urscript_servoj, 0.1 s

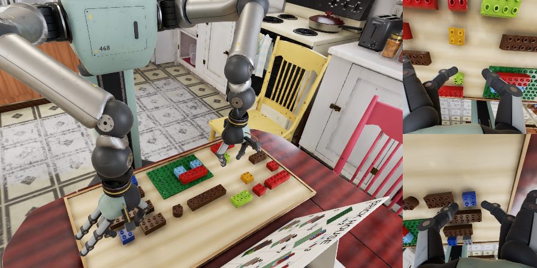R joints 103 20 -125 69 -65 22 -129, 647 -200 824, 0 0 -100, -1 -100 0, 43, tips 0 -32 145, 23 102 130, 0 30 147, -23 102 130. L joints 108 26 -126 89 -63 16 -117, 587 191 835, 0 1 -100, 1 -100 -1, 46, tips 0 33 145, 23 -103 129, 0 -31 147, -23 -102 129. Torso joints 660. Base. Camera 1050 -279 1411, -65 47 -60, 55 83 7
servoj([1.7916, 0.3442, -2.1833, 1.2014, -1.1361, 0.3771, -2.2584]) # right
rq_move(167) # right
set_thumb([0.000, -0.032, 0.145]) # right
set_index([0.023, 0.102, 0.130]) # right
set_middle([0.000, 0.030, 0.147]) # right
set_ring([-0.023, 0.102, 0.130]) # right
servoj([1.8923, 0.4488, -2.2009, 1.5486, -1.0961, 0.2853, -2.0502]) # left
rq_move(162) # left
set_thumb([0.000, 0.033, 0.145]) # left
set_index([0.023, -0.103, 0.129]) # left
set_middle([0.000, -0.031, 0.147]) # left
set_ring([-0.023, -0.102, 0.129]) # left
set_torso([0.660])
set_base([0.000, 0.000, 0.0000])

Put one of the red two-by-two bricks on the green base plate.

set_index([0.023, 0.103, 0.129]) # right
set_middle([0.000, 0.029, 0.147]) # right
set_ring([-0.023, 0.103, 0.129]) # right
servoj([1.8781, 0.5172, -2.2122, 1.4640, -1.1188, 0.2987, -2.2000]) # left
rq_move(160) # left
set_ring([-0.023, -0.103, 0.129]) # left
set_base([0.000, 0.000, 0.0003])
